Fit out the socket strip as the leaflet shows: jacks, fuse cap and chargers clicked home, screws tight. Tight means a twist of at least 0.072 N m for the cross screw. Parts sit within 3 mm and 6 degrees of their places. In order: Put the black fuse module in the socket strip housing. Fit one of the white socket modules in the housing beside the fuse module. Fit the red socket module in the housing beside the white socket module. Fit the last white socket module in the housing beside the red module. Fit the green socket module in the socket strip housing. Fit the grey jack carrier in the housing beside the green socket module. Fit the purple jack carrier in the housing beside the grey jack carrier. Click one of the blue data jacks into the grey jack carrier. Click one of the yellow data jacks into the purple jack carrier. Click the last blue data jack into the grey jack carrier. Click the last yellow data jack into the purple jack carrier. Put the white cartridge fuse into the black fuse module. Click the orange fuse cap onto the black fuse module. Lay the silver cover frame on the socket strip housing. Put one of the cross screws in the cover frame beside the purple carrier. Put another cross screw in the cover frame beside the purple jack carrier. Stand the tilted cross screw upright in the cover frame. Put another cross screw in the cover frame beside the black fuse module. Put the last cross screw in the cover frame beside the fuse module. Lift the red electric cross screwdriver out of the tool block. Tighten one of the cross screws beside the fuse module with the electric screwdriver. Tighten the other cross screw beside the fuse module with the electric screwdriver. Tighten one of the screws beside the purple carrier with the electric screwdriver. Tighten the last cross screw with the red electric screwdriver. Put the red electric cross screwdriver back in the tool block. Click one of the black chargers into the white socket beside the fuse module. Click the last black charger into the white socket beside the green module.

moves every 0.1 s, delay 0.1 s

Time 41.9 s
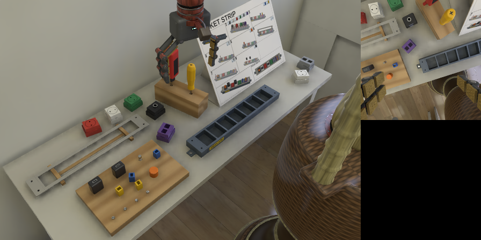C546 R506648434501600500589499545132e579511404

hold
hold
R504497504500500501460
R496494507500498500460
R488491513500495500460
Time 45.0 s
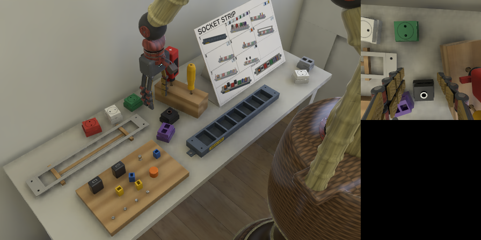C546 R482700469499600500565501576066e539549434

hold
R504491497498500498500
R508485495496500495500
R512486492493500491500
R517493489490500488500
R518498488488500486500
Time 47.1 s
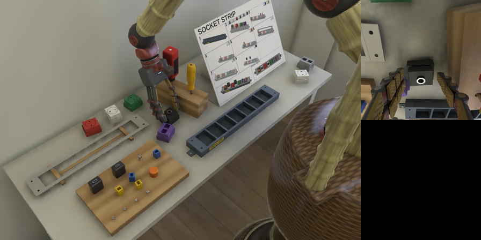C546 R492708462528593477565500576066e531564440

R501499500500500500472
hold
hold
hold
hold
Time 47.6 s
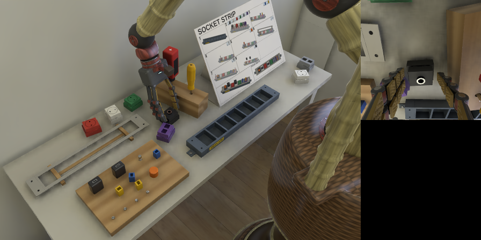C546 R492708462528593477565500576066e531565441

hold
hold
hold
hold
hold
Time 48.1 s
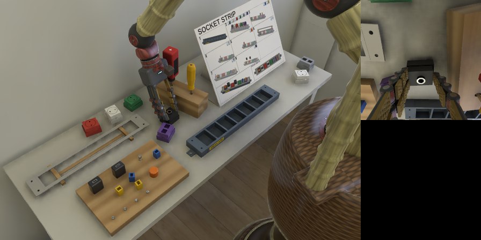C546 R492708462528593477565500576047e531565441

R501496499
R501486499
R501474499
R500462497500502501500
R498458495500504500500
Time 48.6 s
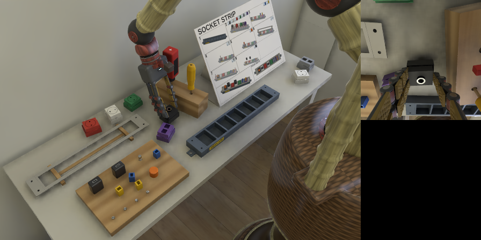C546 R492701462527593477565500576047e534558438

R496467492500507500500
R495482489499509499500
R499493487499513499500
R504497488500516500500
R510498488500518501500
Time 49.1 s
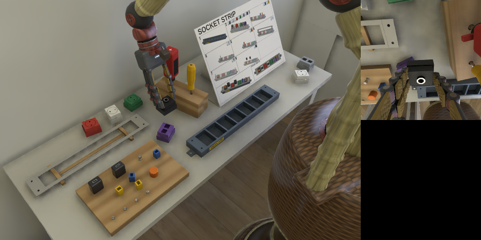C546 R490690457523593472578499563047e537551436

R514497488499519501500
R515497489499519500500
R515498490500518500500
R516498490500518500500
R517498490499519500500
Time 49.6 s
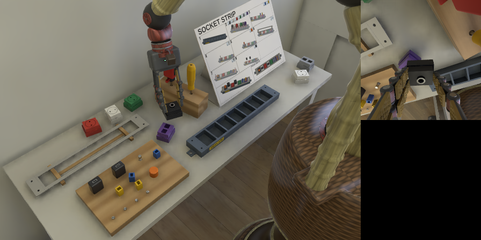C546 R496690451513593467593500536047e543546436

R518498491499519500500
R517498491500518500500
R518498491500518500500
R518498490500519500500
R518497490500519500500
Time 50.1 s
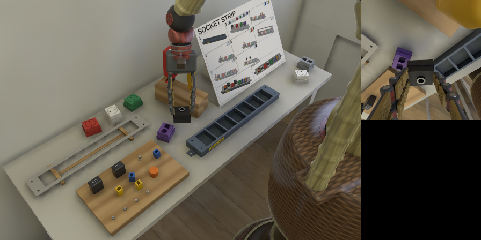C546 R505690446501593464600500501047e551539435

R518498491499518500500
R517498491499518500500
R518498491500518500500
R518498491500518500500
R518500490500518500500
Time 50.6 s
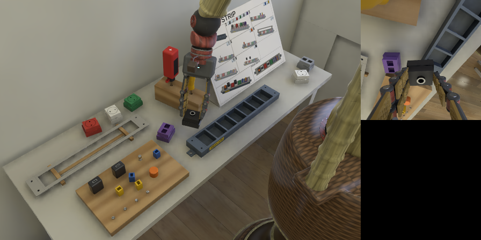C546 R514690441487593466593500463047e562532433

R518501491500519500500
R518503491500519500500
R517507491499518500500
R515512492500516500500e502505502
R511516495500511500500
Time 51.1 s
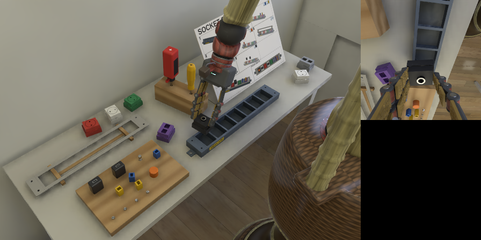C546 R522692437477593471577500436047e567531430

R508516497500506500500
R505510498500503500500
hold
hold
hold
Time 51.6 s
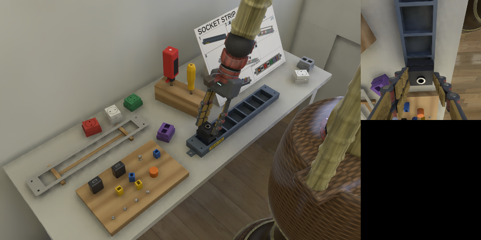C546 R526699436474593474569499427047e567535432

R501499499
R499501499
R498502499
R498503499500500501500
R500503499
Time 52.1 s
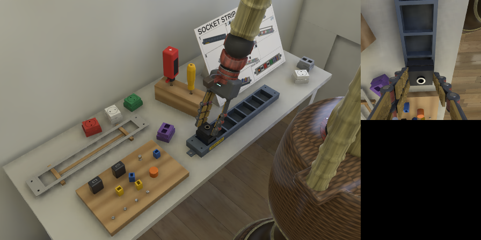C546 R525700435474593474569499428047e566536432

R501504500
R501504500
R501504499
R501504499
R501504499
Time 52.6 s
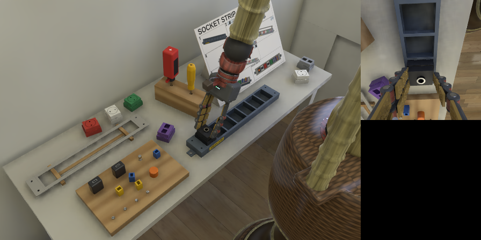C546 R525703435473593474569500427047e565539433

R501504499
R501504499
R501504499
R501504499
R501504499
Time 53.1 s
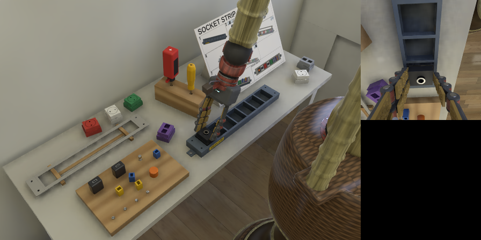C546 R525706435473593474569500427047e564541434

R501503499
R501502500
hold
R501499500500500500500
hold
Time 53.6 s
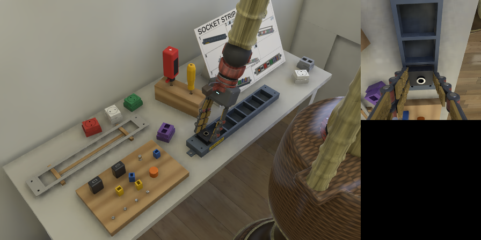C546 R525707435474593474569499427047e563542435

R501499499
hold
hold
hold
R501499499500500501519
hold
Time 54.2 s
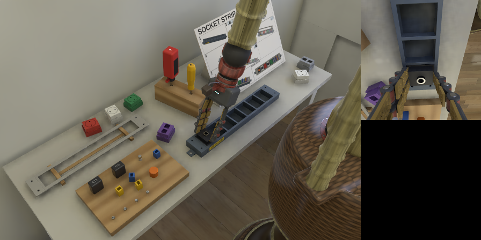C546 R525707435474593474569499427047e563542434

hold
hold
hold
hold
hold
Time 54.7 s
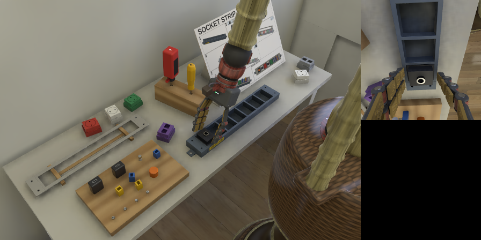C546 R524707435473593474569500428066e563542434

R502491500
R502481501
R510477507501498499500
R522480516502495498500
R533485526502492498500
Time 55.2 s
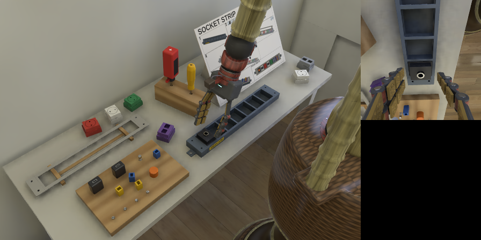C546 R529699438475594475571500430066e568535434

R539490532503490497500
R543494534504489496500
R543497534504489496500
R543498534504489496500
R544499535504489496500
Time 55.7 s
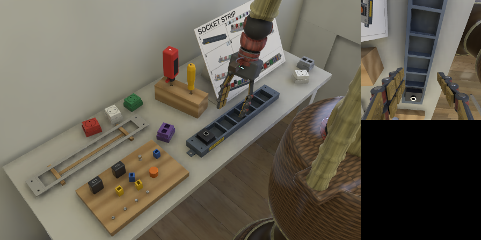C546 R550696457484596477583501445066e579531444

R544500534505489497500
R544500534505489497500
R544500534505489497500
R544500535505489497500
R544500535505489497500
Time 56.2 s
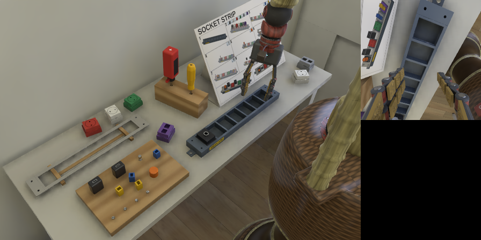C546 R573697475491598482593502462066e592532452

R543499535505489497500
R543499535505490497500
R543499534505490497500
R543500535506489497500
R543500535506489498500
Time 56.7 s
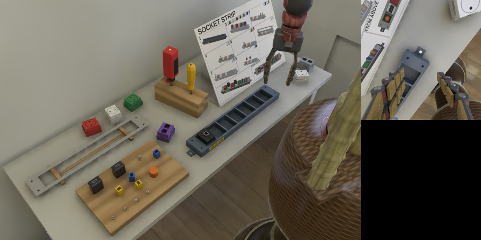C546 R593696492496599488598501479066e601533457

R543500534505489498500
R543500534505489498500
R542502534505489499500
R540503532505490499500
R532505526505492499500
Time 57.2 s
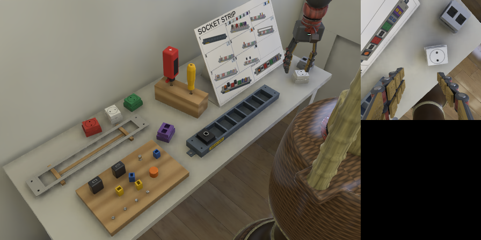C546 R617698513498600496600502501066e616538464

R522507518504494499500
R512505509
hold
hold
hold
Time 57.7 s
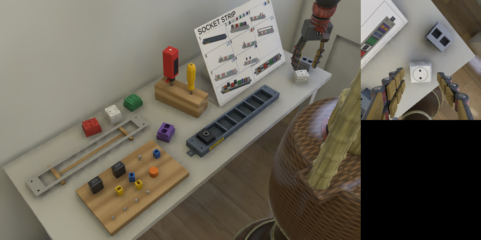C546 R624700518499600500600501506066e620541466

R499508497501499499500
R498517496
R498521496
R499517498501500499500
R500509498
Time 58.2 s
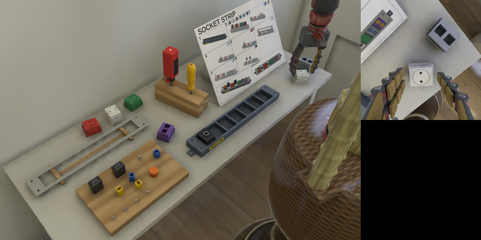C546 R623708518500600500600500507066e619545469

R500502498
hold
hold
R500498499500500500472
hold
hold
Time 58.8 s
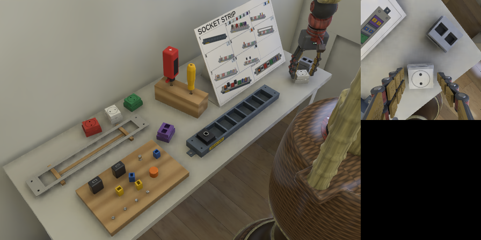C546 R623709517501600501600499507066e619547470

hold
hold
hold
hold
hold
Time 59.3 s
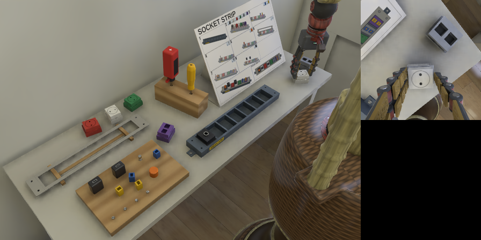C546 R623709517500600501600499507050e619547470

hold
hold
R499497498
R497488497500501500500
R493478494500502500500
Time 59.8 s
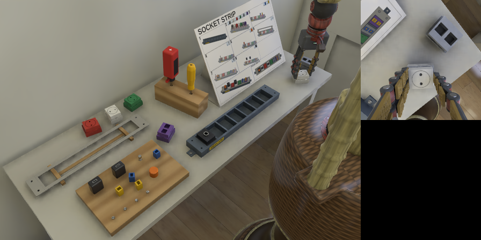C546 R623709517500600501600499507047e619546470

R482473485500505500500
R471475475500508500500
R463481469500510500500
R460487467499511501500
R459493467499511501500
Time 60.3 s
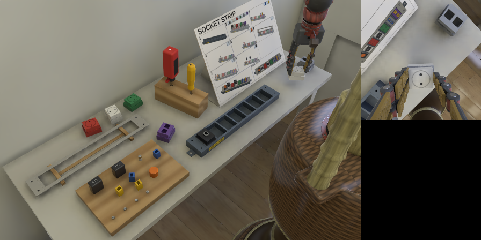C546 R610698506501600501600499493047e609534458

R459496467499511501500
R458497466499511501500
R458497465500512501500
R459499465500512501500e474496489
R459499465499511502500
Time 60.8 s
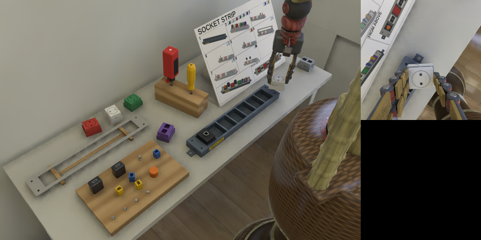C546 R590696490502600501597499475047e598530451

R459499467499511502500
R459499466499512501500
R459499465499512501500
R458499466500511502500
R459499466499511502500
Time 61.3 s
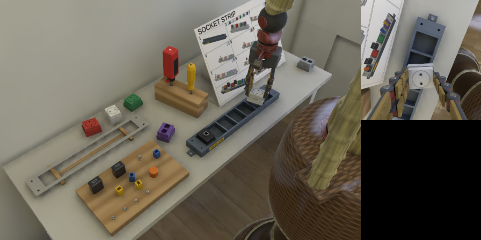C546 R566696470502600501588499452047e581528439

R460499466499511502500
R459500466499512501500
R459501466499512501500
R461502467499511502500
R464503469499510502500
